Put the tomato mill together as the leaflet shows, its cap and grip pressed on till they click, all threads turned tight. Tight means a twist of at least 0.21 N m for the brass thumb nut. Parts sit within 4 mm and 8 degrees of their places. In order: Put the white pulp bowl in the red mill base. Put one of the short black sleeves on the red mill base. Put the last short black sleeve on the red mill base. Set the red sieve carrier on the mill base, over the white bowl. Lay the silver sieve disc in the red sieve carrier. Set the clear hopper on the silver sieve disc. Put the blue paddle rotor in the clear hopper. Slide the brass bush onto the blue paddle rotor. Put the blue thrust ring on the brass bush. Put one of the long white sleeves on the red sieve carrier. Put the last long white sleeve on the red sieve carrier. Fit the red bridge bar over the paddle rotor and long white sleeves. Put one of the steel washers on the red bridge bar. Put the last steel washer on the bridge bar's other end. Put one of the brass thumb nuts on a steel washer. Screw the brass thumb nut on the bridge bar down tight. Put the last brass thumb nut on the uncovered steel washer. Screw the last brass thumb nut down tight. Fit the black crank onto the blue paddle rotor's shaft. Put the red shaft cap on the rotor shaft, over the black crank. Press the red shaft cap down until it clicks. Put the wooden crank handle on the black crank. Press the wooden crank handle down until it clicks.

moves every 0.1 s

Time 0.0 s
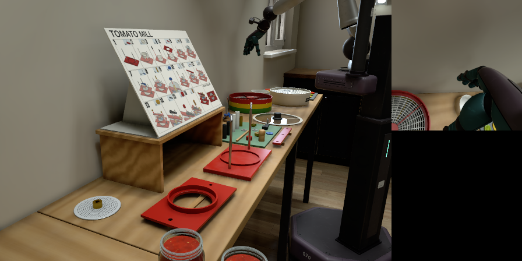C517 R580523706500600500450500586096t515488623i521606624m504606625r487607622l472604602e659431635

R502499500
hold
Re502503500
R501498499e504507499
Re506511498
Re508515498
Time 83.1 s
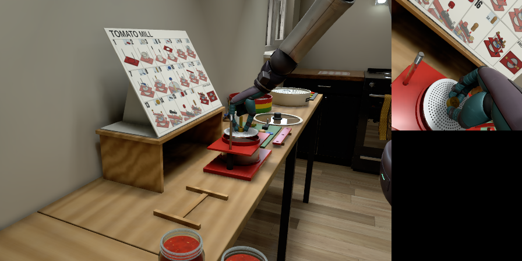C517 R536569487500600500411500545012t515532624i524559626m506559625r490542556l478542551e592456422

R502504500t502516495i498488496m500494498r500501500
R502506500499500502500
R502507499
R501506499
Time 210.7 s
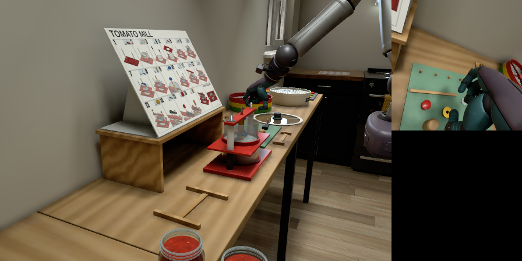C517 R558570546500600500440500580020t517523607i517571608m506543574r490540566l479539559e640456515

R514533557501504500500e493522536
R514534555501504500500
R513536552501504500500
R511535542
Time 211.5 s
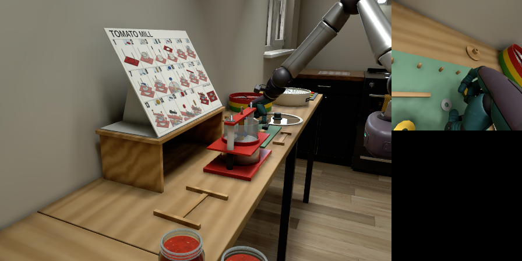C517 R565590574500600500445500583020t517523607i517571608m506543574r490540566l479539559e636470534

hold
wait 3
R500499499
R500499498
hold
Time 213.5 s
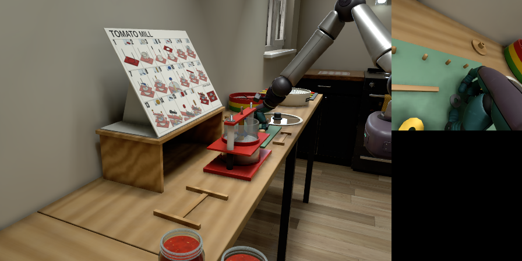C517 R565598573500600500446500584019t517523607i517571608m506543574r490540566l479539559e634476539

hold
Ri501495500
Ri500495500
Ri500495500
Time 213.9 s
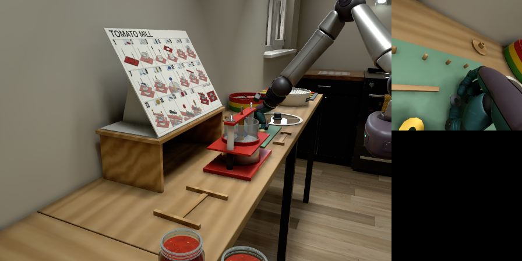C517 R565598573500600500446500584011t518528607i518564608m506543574r490540566l479539559e634476539

Rt500502499i500495500
R501501499t500503499i501495500
Rt500502500i500499500
Rt500502499i500498499
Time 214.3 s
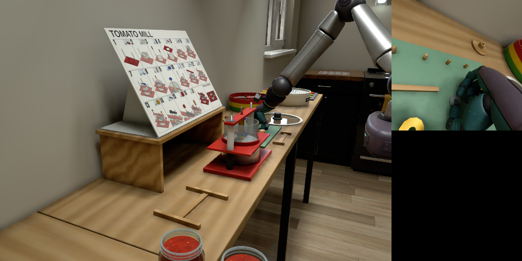C517 R565598573500600500446500584009t517529607i518562608m506543574r490540566l479539559e634476539

Rt500503498i500496498m500500497r500500497l500500497
Ri501496498l501500497
R500501500m500500497r500500497
Rm500500497r500500497l501501498
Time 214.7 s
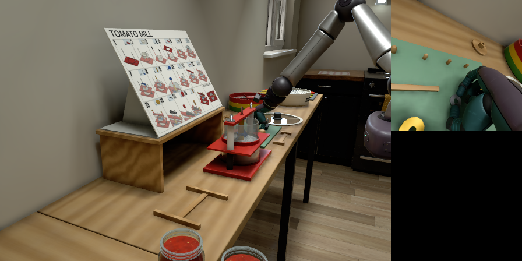C517 R565598573500600500446500584009t517529607i518562607m506543570r490540562l479539556e634476539

hold
Rm500500497r500500497l500500498
Rm500500497l500500498
hold
R500491496500499500500m500501498r499501498l500501499
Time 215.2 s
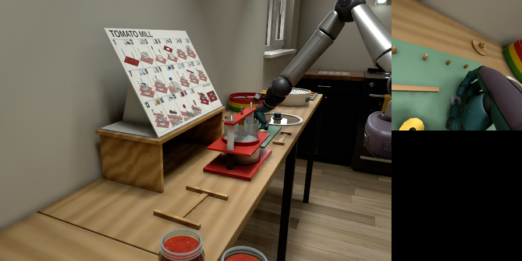C517 R565598573500600500446500584009t517529607i518562607m506544566r491540559l479540553e634476539

R498477489500498500500
R495464478500495500500
R492457465500492500500
R489457454500489499500m500500499r500502499l500500499
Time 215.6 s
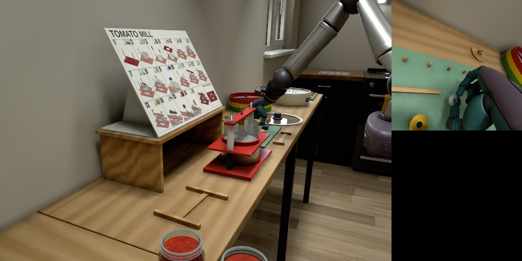C517 R563589567500600500442500581009t518530606i518562608m506544565r490541558l478541553e635468531

R486458449500488500500
R486460447500487500500
R486460446500487500500
R487461446500487500500e516480470
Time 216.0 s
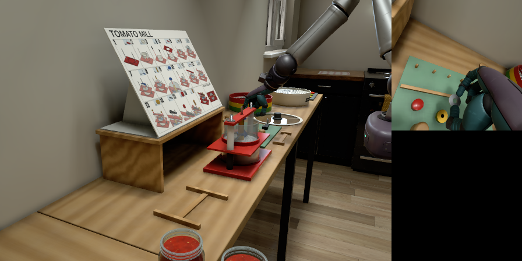C517 R558575549500600501430500572009t518530606i518562608m506544564r490543557l478541552e638458518

R486461446500487500500e518484474
R487461447499487500500
R486461446499487500500
R486462446499487500500
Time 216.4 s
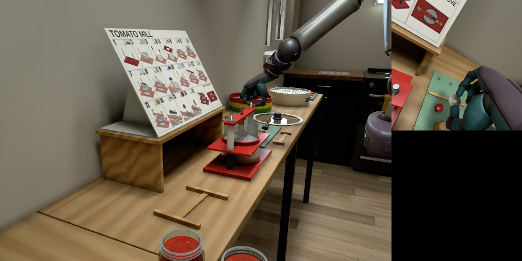C517 R553561531500600501420500560009t518530606i518562608m506544564r490543557l478541552e644453508

R486465445500487500500
R488472449500488500500
R490484456500490500500e502498494
R493494468499493500500e498500500
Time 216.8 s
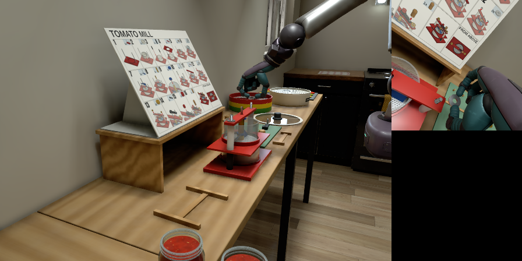C517 R548551513500600501412500548009t518530606i518562608m506544564r490543557l478541552e647450502

R496499482
hold
hold
hold
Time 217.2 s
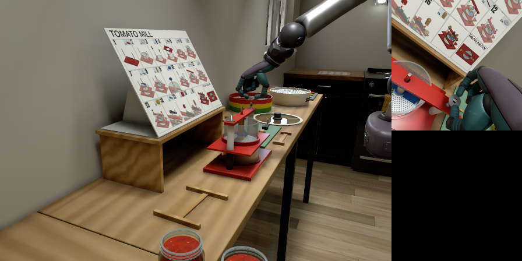C517 R547551509500600500411500545009t518530606i518562608m506544564r490543557l478541552e647451503

R502499501500500500500
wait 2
R501500500
R501502501
R501504502
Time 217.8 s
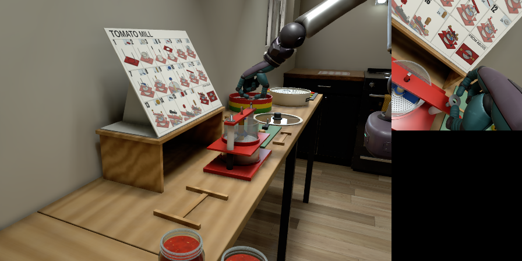C517 R547552509500600500411500545009t518530606i518562608m506544564r490543557l478541552e646451503

R501506503
R501506502
R501507501
R502506500
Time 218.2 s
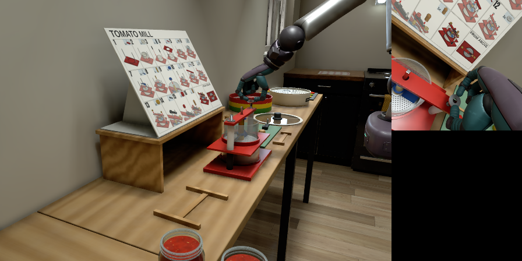C517 R547554510500600500411500545009t518530606i518562608m506544564r490543557l478541552e645451504

R502507500
R502506500
R501507500
R501507500
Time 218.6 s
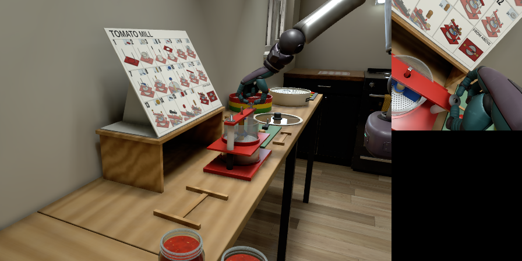C517 R547557509500600500411500545009t518530606i518562608m506544564r490543557l478541552e644451504

R501507500
R501507500
R501506500
R501504500
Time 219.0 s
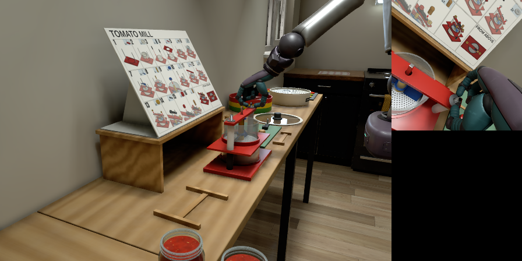C517 R547559510500600500411500545009t518530606i518562608m506544564r490543557l478541552e642452505

hold
hold
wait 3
R502500501
hold
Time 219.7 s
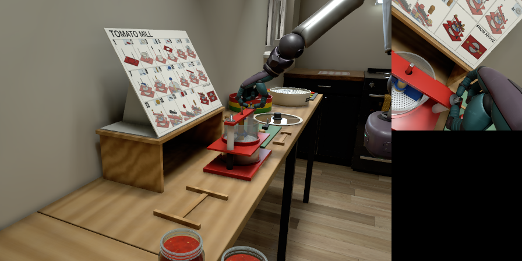C517 R547559510500600500411500545009t518530606i518562608m506544564r490543557l478541552e642452505

hold
hold
R499499501t500501499i500497499
R497499501t500501500i500499500
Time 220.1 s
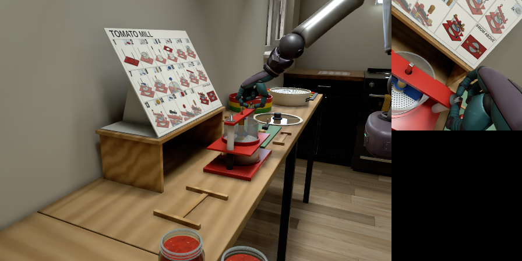C517 R547559510500600500411500545009t518529606i518562608m506544564r490543557l478541552e642452505

R496499501t500498500i500502500
R497499500
R502500498
R507500496
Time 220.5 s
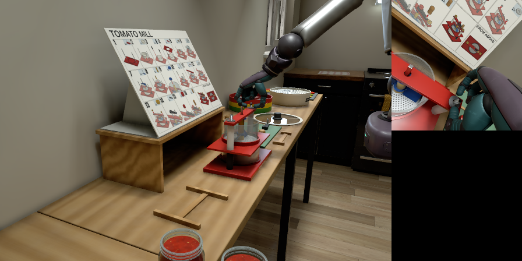C517 R546559510500600500411500545012t518527607i518564608m506544564r490543557l478541552e641452505

R508499496
Rt500501500i500501500m500499504r500500503l501498502
R500499501m500499506l501498503
R496500503t500501500r500500503
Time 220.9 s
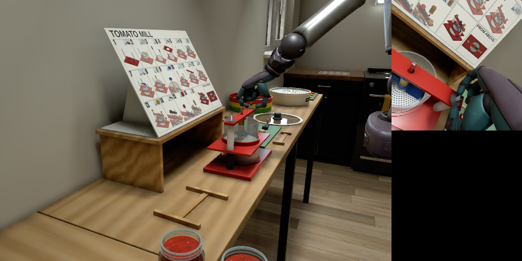C517 R548559509500600500411500545011t518528607i518565608m506543568r490543559l479539554e642452504

R495500503m500500503
R497499502m500500503r500500502l500500502
R501499501m500500503
R503499500r500500502l500500502
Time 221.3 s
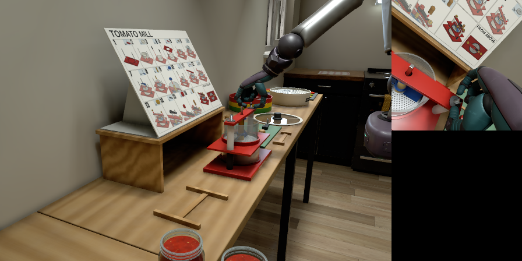C517 R546559510500600500411500545011t518528607i518565608m506543572r490543562l479539556e641452505

R503499499l500500502
Rr500499501
Rm500500501r500499501l501500502
Rr500499501
Rr500500502
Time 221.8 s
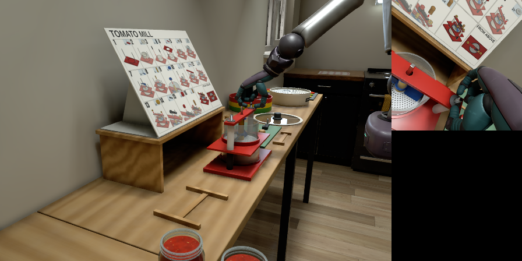C517 R547559509500600500411500545011t518529607i518565608m506543574r490542564l479539559e641452505

Rr500499501
R502493501r500499501
R503480503r500499501e514497498
R504475504
hold
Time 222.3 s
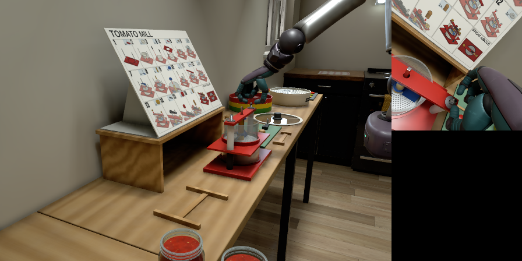C517 R547555510500600500411500545010t518529607i518565608m506543574r490540565l479539559e645451504

R502492501
hold
hold
hold
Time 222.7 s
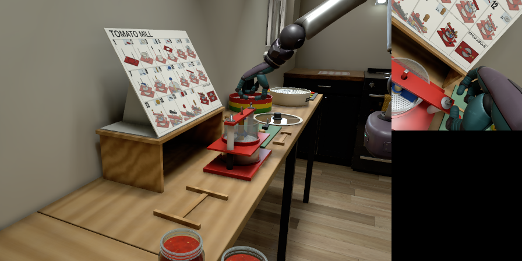C517 R547553510500600500411500545010t518529607i518565608m506543574r490540566l479539559e646451503

Ri499500500
Rt500497504i499504506m500500504
Rt500487513i500516515m499504522
Rt500473517i501529516m498527543
Rt499466512i504533509m499552545
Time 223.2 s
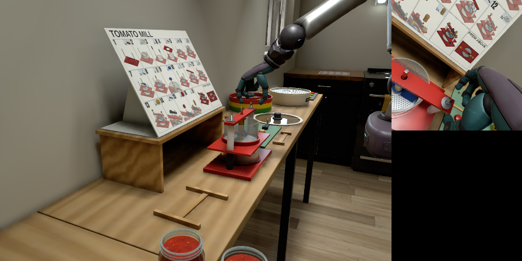C517 R547553510500600500411500545049t518509623i518590625m504557610r490540566l479539559e646451503

Rt499473503i505520502m501555526
Rt498486499i505510499m502537507
Rt498494498m501517499
hold
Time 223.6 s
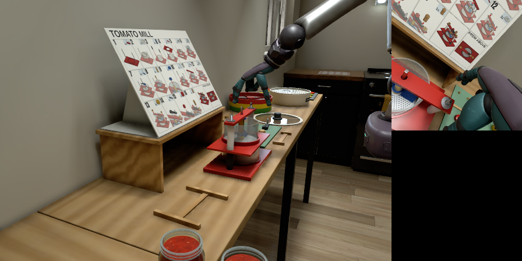C517 R547553510500600500411500545096t515488623i523605625m506605625r490540566l479539559e646451503

Rm500502500
hold
hold
hold
hold
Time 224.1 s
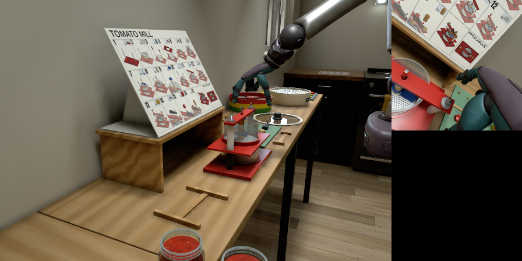C517 R547553510500600500411500545096t515487622i523606624m506606625r490540566l479539559e646451503

hold
hold
R507508513500504500500t500507502i500496501m500496500
R512518526500508500500t500519502i500485501m500488500
R518527539500514500500m500488500
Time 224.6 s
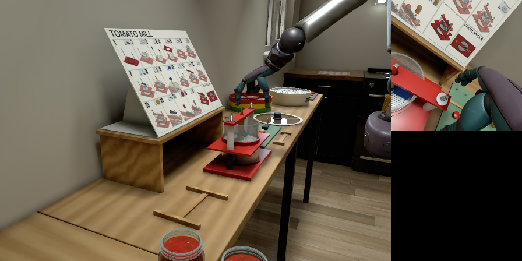C517 R549556515500600500414500550082t515500625i523595626m506598625r490540566l479539559e646451504

R520531545500517500500t500512500i501489500m500488500
R521533548500519500500t500511500i501489500m500488500e486507512
R522534548500520500500t500513500i500488500m500488500e485509517
R522535549500520500500t500512500i500489500m500488500e484511521
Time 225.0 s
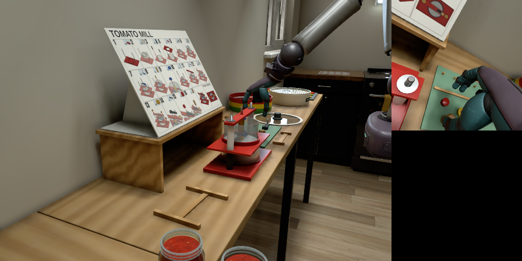C517 R556568532500600499427501568052t515515625i524580626m506583625r490540566l479539559e641453507

R522534548501520500500t500503500i500495500m500489500e483513523
R521534547501520500500t500502500i500495500m500495500e483516526
R518534544501519501500t500498500i500499500m501500500
R512533535501516501500t500507499i500495499m500498499
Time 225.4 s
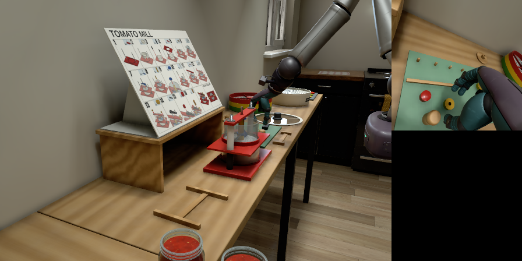C517 R563580547500600500445500583043t515517625i524575626m506577625r490540566l479539559e636458516

R507530524500512500500t500502500i500498500m500498500
R502520513t501510498i499494499m500494499r500500499
R501510505t500499500i500501500m500499500r500500501
hold
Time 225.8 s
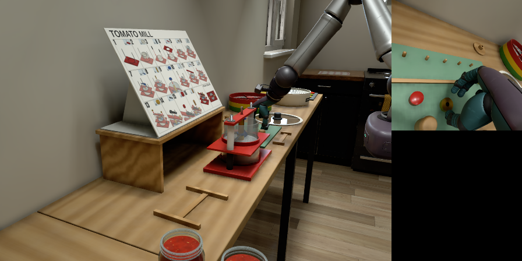C517 R564587552500600499451501587034t515523624i523572625m506573625r490540566l479539559e631463522

Rm500502501r500500501
hold
hold
R500507499
R500514499501500501500
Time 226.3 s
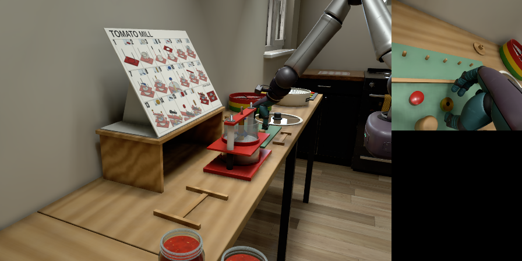C517 R564588552500600500451500587039t515520624i524574625m506574626r490540566l479539559e631464523

R500518499
R500516499
R501510499500500500500
R501505500
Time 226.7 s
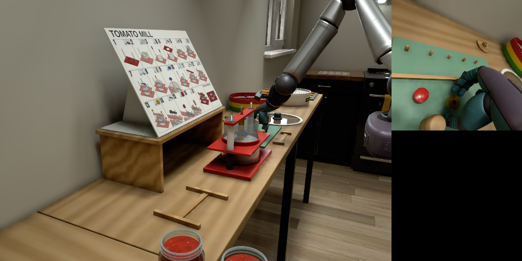C517 R563593552500600500451500587039t515520624i524574625m506574626r490540566l479539559e628467526

hold
hold
hold
Rt500505500i500496500m500495500
hold
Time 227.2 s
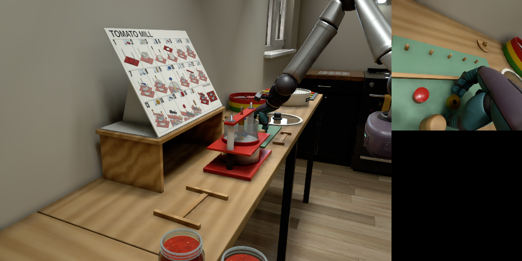C517 R563593552500600500451500587034t515522624i524572625m506572626r490540566l479539559e627468527

Rt500505500i500496500m500494500
Rt500504500i500496500m500494500
Rt500504500i500496500m500494500
Ri500496500m500494500
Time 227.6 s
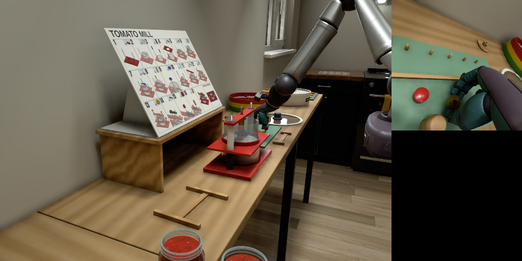C517 R563593552500600500451500587023t515527624i524567625m506564626r490540566l479539559e627468527

Rt500504500i500496500m500494500
Rt500499500i500496500m500499499
Ri500496500
Rt500505499i500499500m500496499
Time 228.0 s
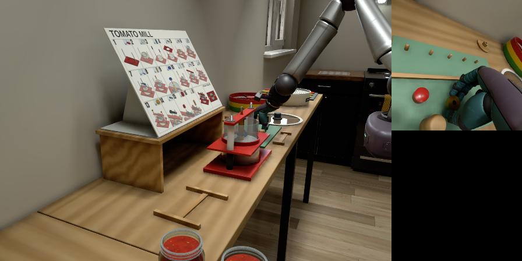C517 R563593552500600500451500587022t515526625i524564625m506563625r490540566l479539559e627468527

Rt501513497i499498499m500493498r500500498l500501499
Rt501515497i499497499m500493498r500500497l500500497
R500497499i499496498r500500497
R499482498500499500500i499495498m500493497r500500497l501500497
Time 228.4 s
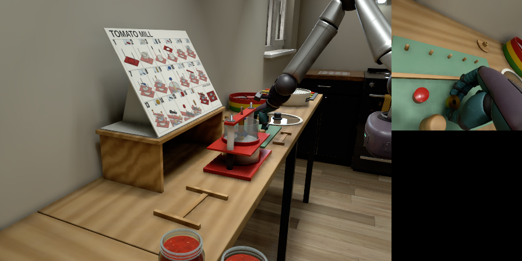C517 R563593552500600500451500587019t515529625i524564625m506562626r490540563l479539556e627467527

R497466495500497500500t501513496i499494498m499492497r500500497
R494453489500490500500r500500497l501501498
R491450482500484500500t501514496r500500497l500500498
R488452475500479500500t501515496i499493499m500491497l500500498e527477471
